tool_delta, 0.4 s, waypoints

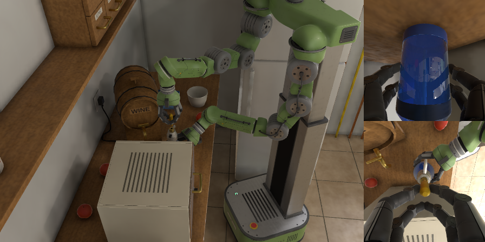R -91 982 1170, 1 100 -2, 99 -1 -10, 12, tips 18 -13 146, 18 15 146, -18 5 145, -18 -5 145. L -88 1202 1183, -73 51 -46, 53 0 -85, 79, tips 19 48 147, 18 -47 146, -18 -46 146, -18 46 146. Base. Camera 1286, -3 65 76, 100 4 0

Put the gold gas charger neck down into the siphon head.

R494501502500499499488t500516492i500476489m500478487r500522487 L500500499500500501485t500476497i502536494m502535493r502464492 B500500500
